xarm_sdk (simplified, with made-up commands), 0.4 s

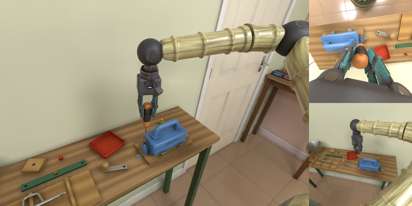R 660 -158 1106, 1 -1 -100, 45 90 -1, 32. Base. Camera 191 196 1514, 65 -54 -53, -60 -80 7
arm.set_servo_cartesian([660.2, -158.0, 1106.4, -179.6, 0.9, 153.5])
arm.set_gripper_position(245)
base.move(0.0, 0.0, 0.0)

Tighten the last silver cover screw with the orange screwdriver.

arm.set_servo_cartesian([659.8, -158.1, 1098.1, -179.6, 0.9, 152.5])
arm.set_gripper_position(175)
